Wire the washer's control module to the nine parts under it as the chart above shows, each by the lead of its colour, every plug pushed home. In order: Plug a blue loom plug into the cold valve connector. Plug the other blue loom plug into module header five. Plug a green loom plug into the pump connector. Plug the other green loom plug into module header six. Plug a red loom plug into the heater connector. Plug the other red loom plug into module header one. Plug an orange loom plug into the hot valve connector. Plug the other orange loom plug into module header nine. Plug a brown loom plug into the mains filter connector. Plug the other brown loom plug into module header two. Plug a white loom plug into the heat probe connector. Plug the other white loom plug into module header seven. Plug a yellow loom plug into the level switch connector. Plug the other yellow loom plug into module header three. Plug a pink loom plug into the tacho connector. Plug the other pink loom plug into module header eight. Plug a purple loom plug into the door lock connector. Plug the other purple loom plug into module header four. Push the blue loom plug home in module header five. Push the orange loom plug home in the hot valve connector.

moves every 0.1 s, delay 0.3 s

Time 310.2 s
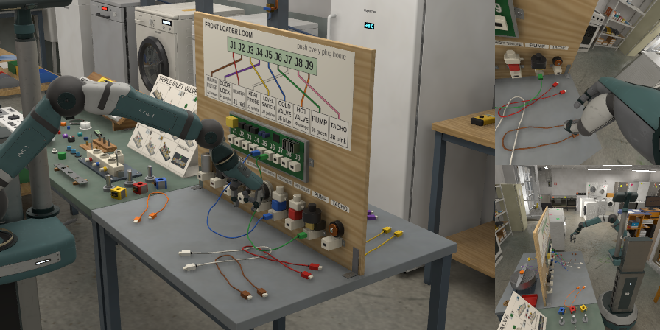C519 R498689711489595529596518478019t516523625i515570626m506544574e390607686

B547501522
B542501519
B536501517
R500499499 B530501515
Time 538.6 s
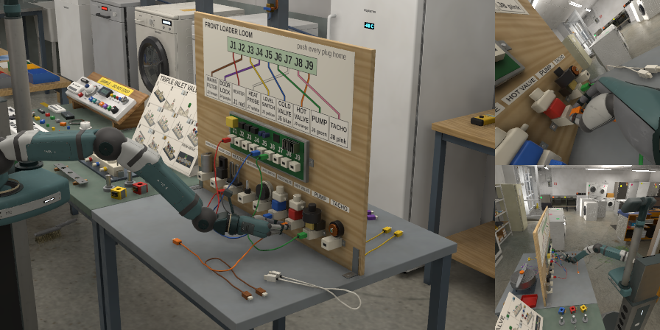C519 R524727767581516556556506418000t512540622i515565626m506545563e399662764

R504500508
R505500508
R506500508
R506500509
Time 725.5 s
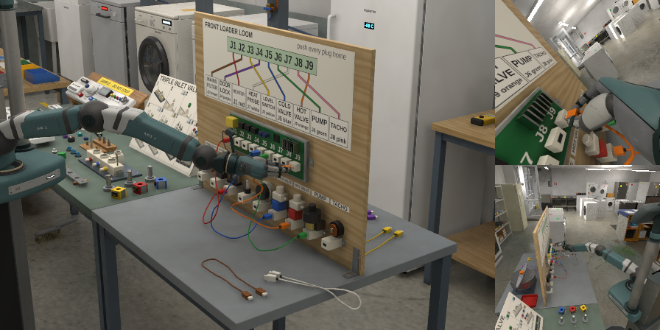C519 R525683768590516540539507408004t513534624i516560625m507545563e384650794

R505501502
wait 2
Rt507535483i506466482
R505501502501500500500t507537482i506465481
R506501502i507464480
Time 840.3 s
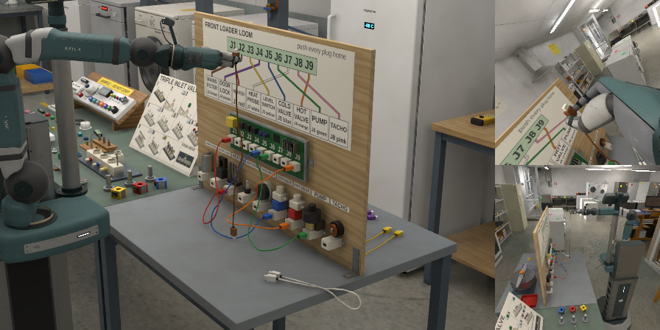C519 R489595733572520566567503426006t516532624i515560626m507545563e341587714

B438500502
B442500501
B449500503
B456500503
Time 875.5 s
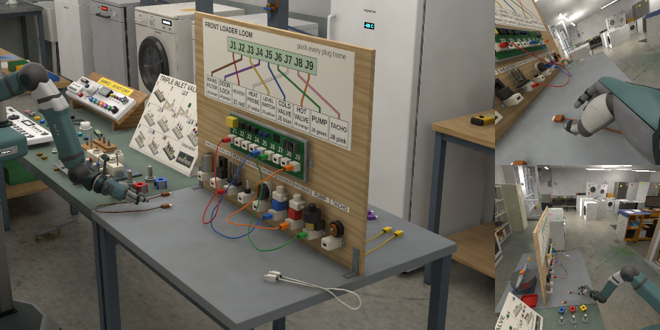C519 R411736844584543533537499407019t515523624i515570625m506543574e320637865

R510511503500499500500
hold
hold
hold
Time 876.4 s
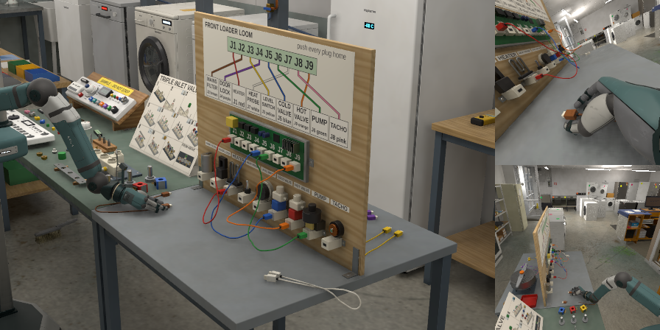C519 R424744847583542536540500408019t515523624i515570625m506543574e325649866

Rt500504500i500496500
Rt500504500
Rt500504500i500496500
Rt500504500i500496500
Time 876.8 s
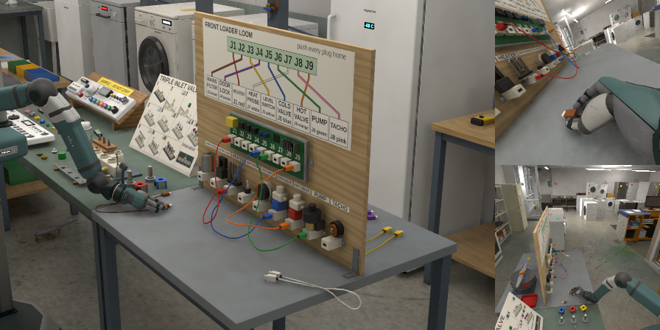C519 R424744847583542536540500408012t515528624i515566625m506543574e325649866

Rt500499500i500498500
Rt500503499i500497499
Rt500507498i501494498m500500497
Rt501511497i502491497
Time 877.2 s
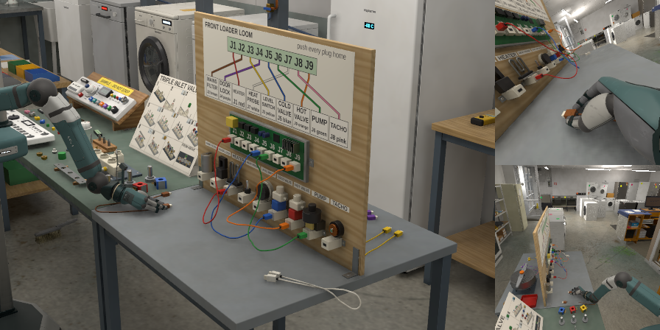C519 R424744847583542536540500408006t515532625i515562626m506543574e325649866

Rm500500497
Rt501510497i501491497m500500497
Rm500500497
Rm500500497
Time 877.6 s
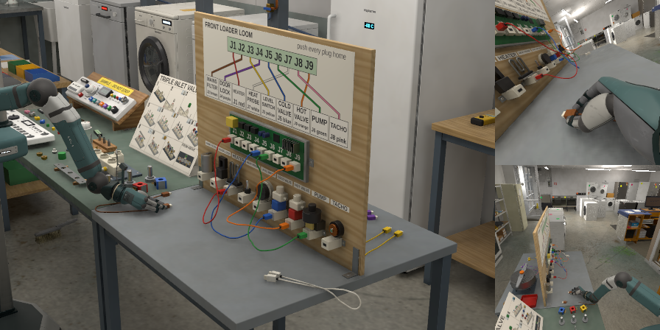C519 R424744847583542536540500408005t515533624i516561625m507544572e325649866

Rm500500497
R500499500t501512497i502489497m500500497
R499493499t501514496i502487496m500500497
R498486499t501515495i502486495m500500497
R499475503501500498500i502485495
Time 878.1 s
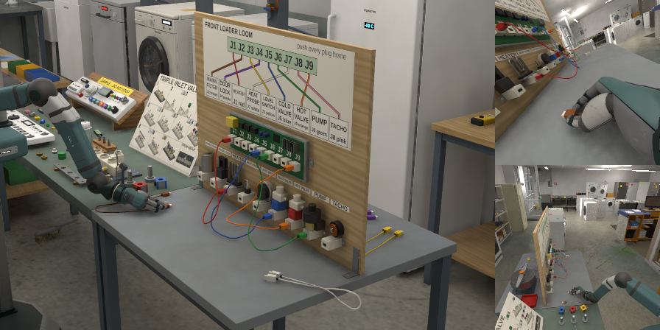C519 R424744847583542536540500408004t516533624i515561625m507544568e325649866

R504467510502499497500m500501498
R517470526504497494500
R530480540506495492500
R537491542506494493500
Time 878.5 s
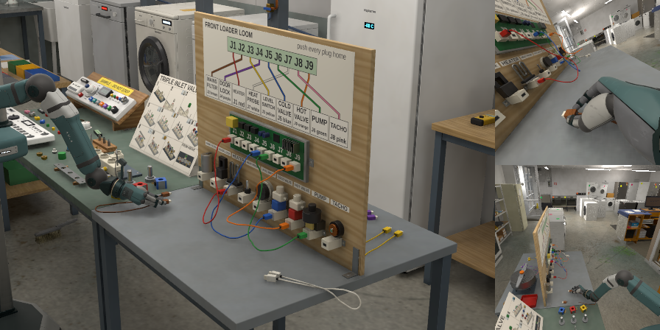C519 R424738847584541536539500408004t515534624i515561625m507544564e324644867

R536496536504495495500
R527500525502496497500
R518502515501498499500
R509501507
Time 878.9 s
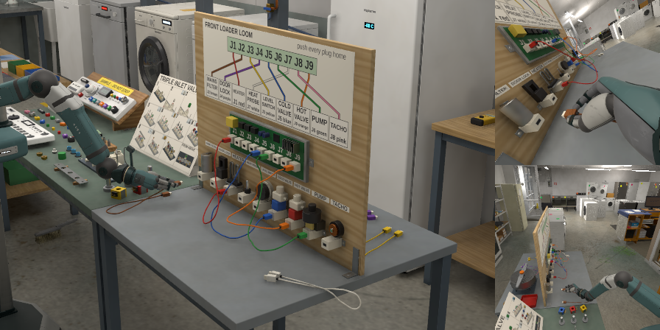C519 R435728861585530544545503411004t515534624i515561625m507545563e325644874

R503500501500500500500
hold
hold
R502500501
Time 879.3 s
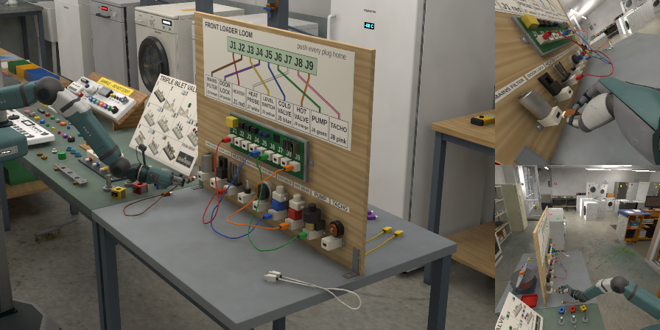C519 R444728869583527548549503413004t515534624i515561625m507545563e328650877

R504499503500499501500
R506499504
R506500504
R505500504
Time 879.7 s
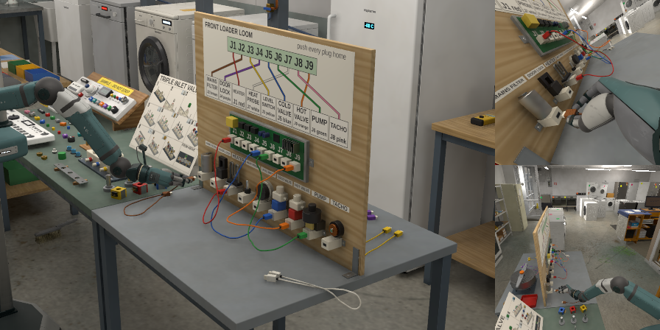C519 R445729869583527548549503413004t515534624i515561625m507545563e328651877

R505499503501500499500
R503498502503500497500
R502498501506501494500
R502499501507501492500
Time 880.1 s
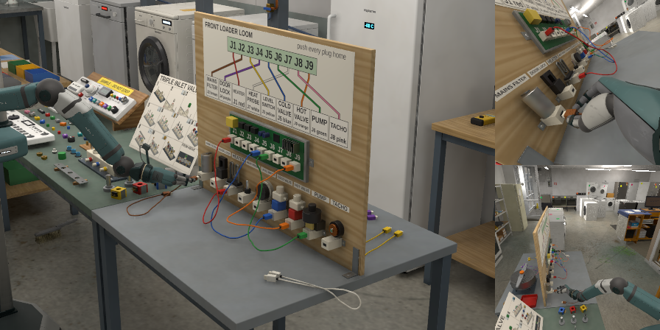C519 R447728871583528549550504413004t515534624i515561625m507545563e329652878

R502500501507501492500
R502500501
R502501501502500498500
hold
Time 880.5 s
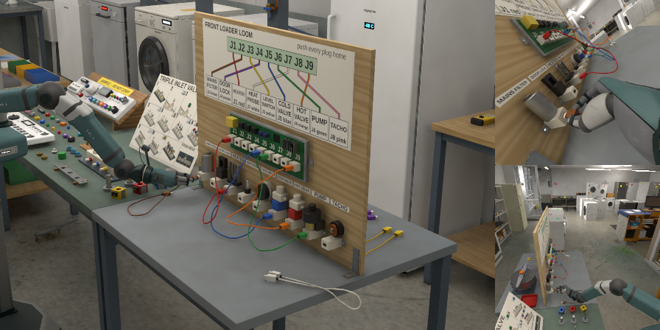C519 R448728871585518549549506413004t514534624i515561625m507545563e329655878

hold
hold
R502498501
R502497501
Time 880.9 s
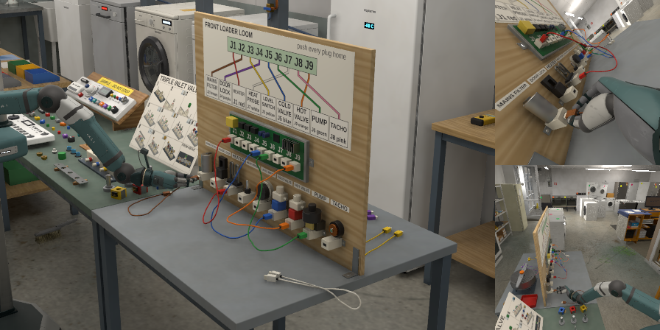C519 R448728871586513549549508413004t514534624i515562625m507545563e330657878

hold
R502497501
R503497501
R503497501501500500500
hold
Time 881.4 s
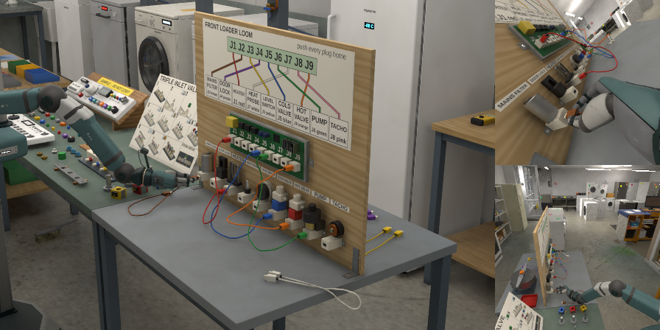C519 R448728871586513549549508413004t513534624i515562625m507545563e330657878

hold
hold
Rt504518494i503481493
Rt504519493
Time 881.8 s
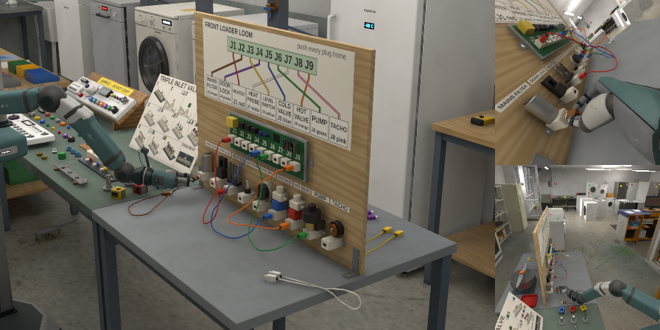C519 R448728871586513549549509413004t513534624i515561625m507545563e330657878

Ri504480492
R503498501
hold
R503498502501500500500
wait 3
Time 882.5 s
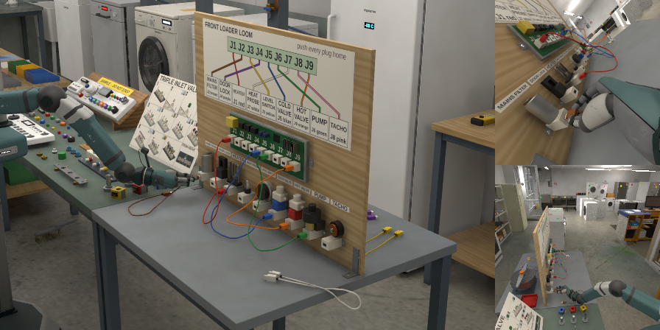C519 R449728871586513549548509413003t513535623i517561625m507545563e330657878

R503499501499500499500
R503499502498500498500
R503499502498500498500
R504499502498500498500
R504500502498500498500
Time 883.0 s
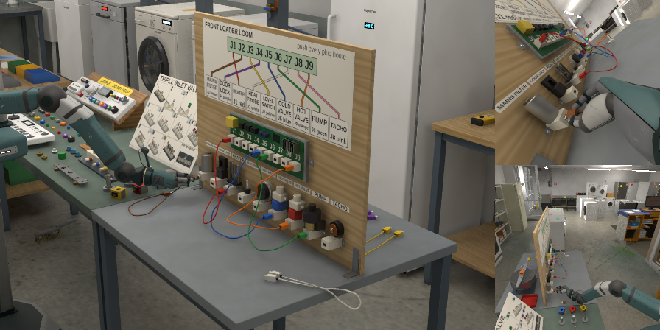C519 R449728871586513549549509413003t513535623i517561625m507545563e330657878

hold
R504499502499500499500
hold
hold
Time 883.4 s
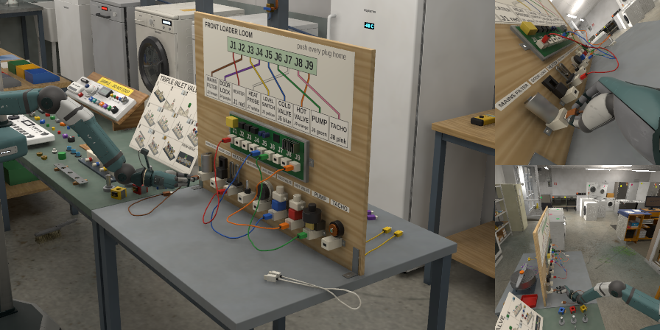C519 R449728871586512549549506413003t514535623i517561625m507545563e330658878

R504499502499500499500t504525490i503474489
R504499502498500498500t504527489i503473488
R504499503498499498500
R505499503498499498500i505472488
hold
R506499504498499499500
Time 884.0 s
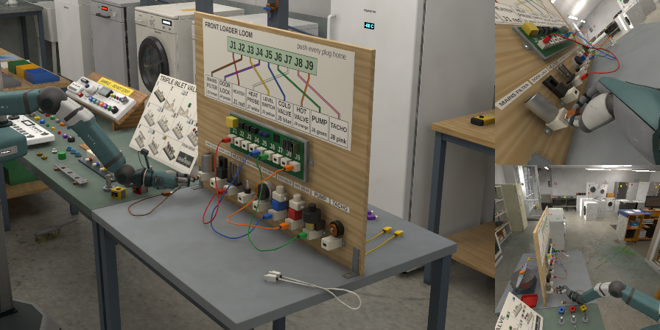C519 R449728871586512549549504413003t514535623i516561625m507545563e330659878

hold
R507499504
hold
R506498504
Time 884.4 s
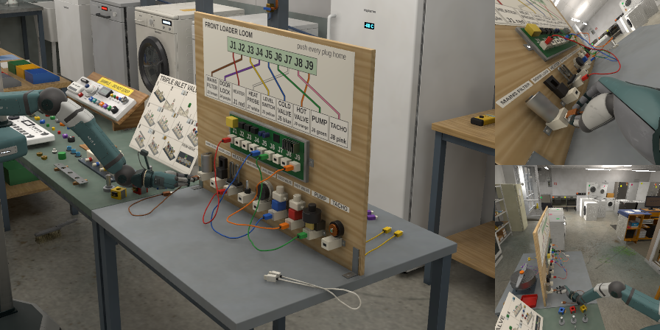C519 R449728871586512549549501413003t513535623i515562625m507545563e330660878

hold
hold
hold
R506499504t505531486i506468484
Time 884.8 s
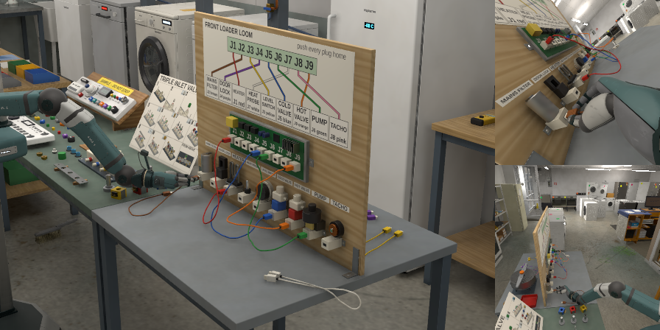C519 R449728871586512549550501413003t513536623i515562625m507545563e330660878

R506499504499499498500t506533484i507465482
Rt506534483i507464481
R507499505
R507498505499499499500i507464481
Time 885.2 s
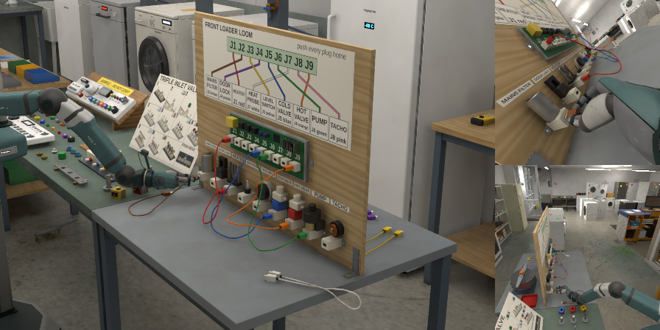C519 R449728871586512549550501413003t513536623i515562625m507545563e330660878

R508498506
hold
R508499506
hold
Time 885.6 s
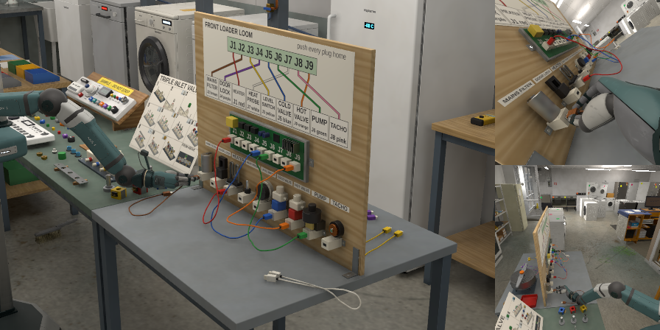C519 R449728872586512549550499413002t514536623i516562625m507545563e330661879

hold
Rt507538479i508460477
Rt508541477i510457474
R508500506t508541476i510457473
R509500507
R510500507i510456473
R510500507
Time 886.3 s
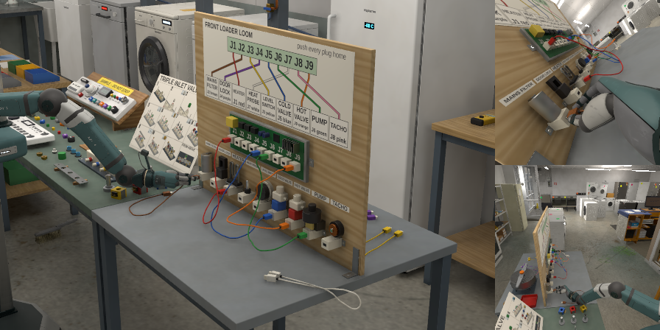C519 R450727872586512549550499413002t513537623i515562625m507545563e330661879

R509500506
R508500506
hold
hold
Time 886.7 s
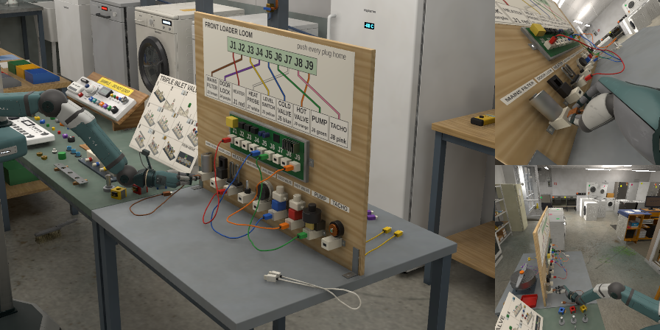C519 R450727873586512550550499414001t514537623i515563625m507545563e330662879

hold
R506500504t507536481i509460478
R503500502t506530486i507466484m500500499
R501500501t504525490i505471488
R500500500t504523491i505473489
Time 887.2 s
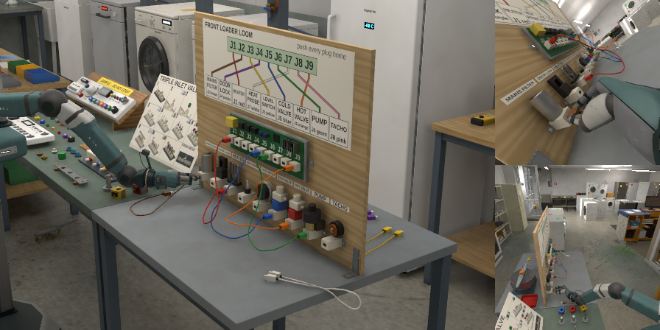C519 R450727873586512550550499414001t514537623i515563625m507545563e330662879

R500500501t503516494i503480492m500500502
Rt502503499i501493498m500498507
Rt501493501i500502500m499499508
Rt501492501i500503500
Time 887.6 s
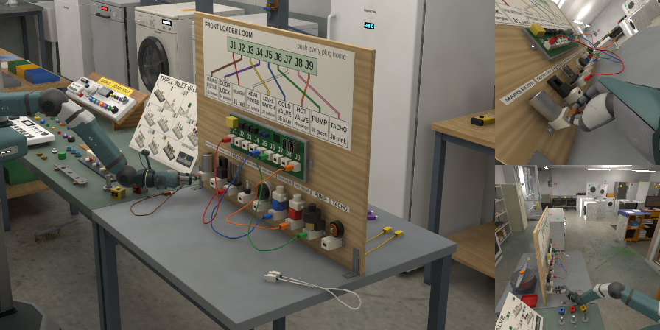C519 R450728872586512550550498413002t514536623i516563626m507545562e330661879

Rt501492501m499500505
R500500501500500500500m500500505
Rt500499500m500501506
Rm500501506
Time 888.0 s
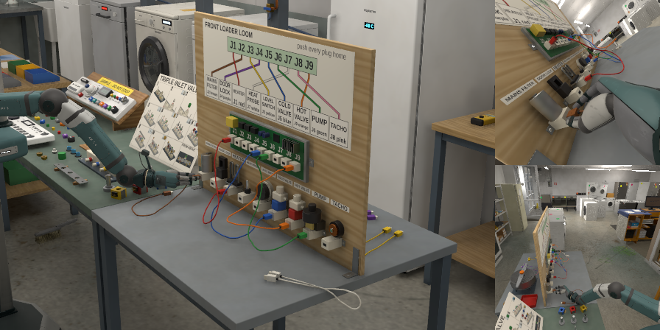C519 R450728873586512550550498413009t515530624i515566626m506544569e330661879

Rm500501506
hold
hold
hold
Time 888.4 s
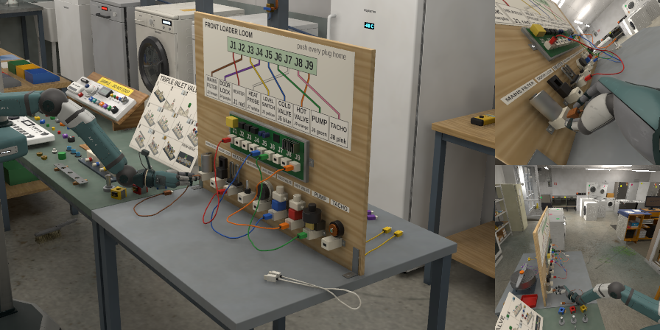C519 R450728873586512550550498413012t515528624i515566626m506544575e330661879

hold
Rm500500501
Rm499500500
hold
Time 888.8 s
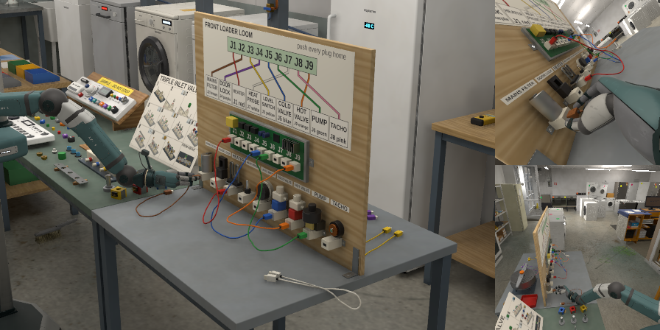C519 R450727873586512550550498413012t515528624i515566626m506543577e330661879

Rm500501498
Rm500500499
Rm500500499
Rm500500499
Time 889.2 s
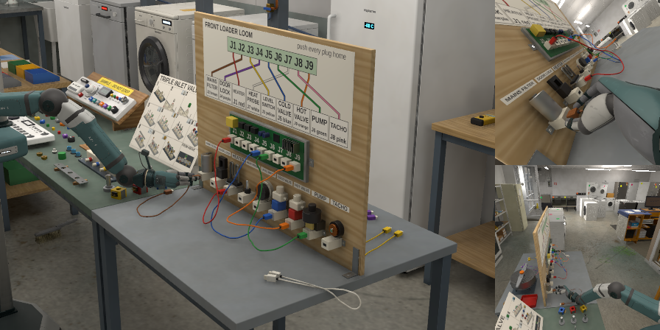C519 R450727872586512550550498413012t515528624i515566626m506543577e330661879

R497499497
R487498490500502500500
R478496483499503501500t500496500i500504500
R472492477496503505500
R466488480493503511500
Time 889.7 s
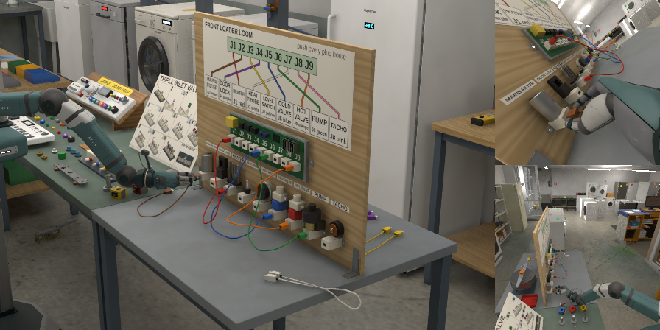C519 R450727872586512549550498413012t515528624i515566626m506543575e330660879

R457483497489499517500
R450481511486496520500
R448480517486494522500
R450485517487492522500
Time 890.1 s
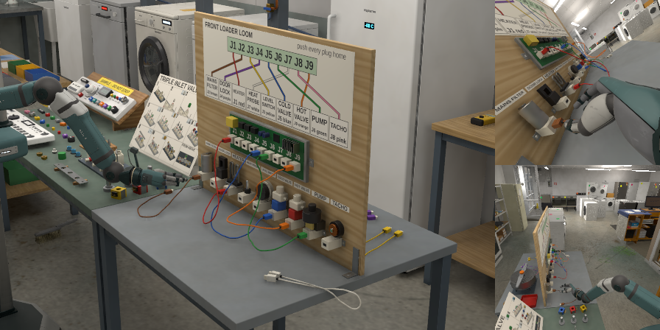C519 R440726864587518545546497411017t515525624i515569626m506544575e327646875

R454498516488492520500
R464512513491493516500
R481522508495496509500
R495523504498498504500
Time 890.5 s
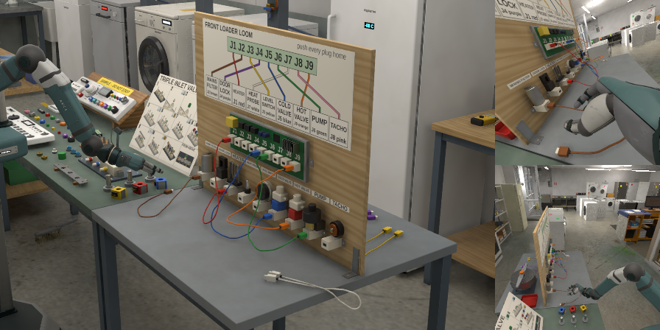C519 R415718869572555543554496416018t515524624i515570626m506544575e313620878

R500514502
hold
hold
hold
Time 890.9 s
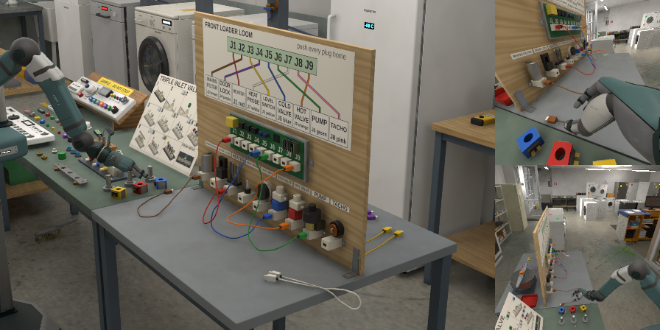C519 R405726872560568543560498420018t515524624i515570626m506544575e311617879

R511506504500499500500
R522513508500498501500
R530518510500497502500
R532520511500497502500
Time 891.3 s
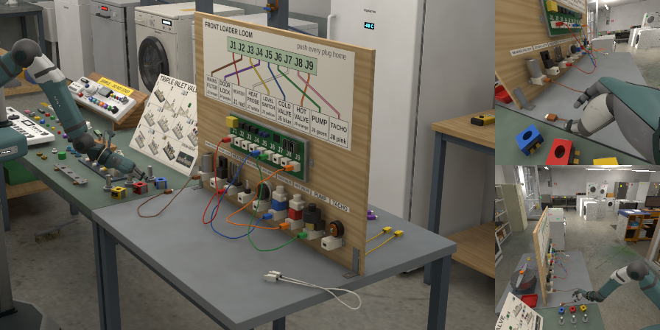C519 R405727872559568543560498420018t515524624i515570626m506544575e312618879

R528523512
R522525511500498501500
R514521508
R507514504500499500500
